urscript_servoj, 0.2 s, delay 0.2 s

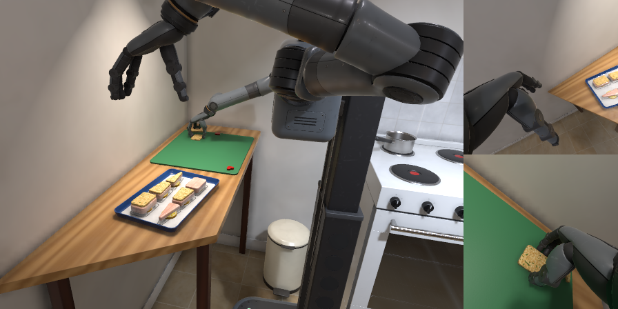R joints 3 70 -25 77 70 -29 5, 515 -594 25, 0 0 -100, 99 -11 0, 48, tips 17 12 124, 26 77 125, 6 77 124, -13 40 66. L joints 98 144 -78 129 -69 70 -172, 360 365 465, -1 0 -100, -100 0 1, 96, tips 17 13 122, 29 -106 123, 6 -107 125, -18 -107 121. Torso joints 812. Base. Camera 127 940 603, 12 -91 -40, -99 -15 5
servoj([0.0542, 1.2148, -0.4305, 1.3361, 1.2303, -0.4980, 0.0800]) # right
rq_move(126) # right
set_thumb([0.017, 0.012, 0.124]) # right
set_index([0.026, 0.077, 0.125]) # right
set_middle([0.006, 0.077, 0.124]) # right
set_ring([-0.013, 0.040, 0.066]) # right
servoj([1.7176, 2.5183, -1.3593, 2.2453, -1.2044, 1.2230, -3.0083]) # left
rq_move(0) # left
set_thumb([0.017, 0.013, 0.122]) # left
set_index([0.029, -0.106, 0.123]) # left
set_middle([0.006, -0.107, 0.125]) # left
set_ring([-0.018, -0.107, 0.121]) # left
set_torso([0.812])
set_base([0.000, 0.000, 0.0000])

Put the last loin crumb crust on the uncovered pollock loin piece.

servoj([0.0444, 1.2282, -0.4249, 1.3547, 1.2272, -0.5077, 0.0949]) # right
rq_move(170) # right
set_thumb([0.018, 0.019, 0.123]) # right
set_index([0.026, 0.073, 0.124]) # right
set_middle([0.006, 0.073, 0.124]) # right
set_ring([-0.013, 0.040, 0.062]) # right
set_base([0.000, 0.000, 0.0002])
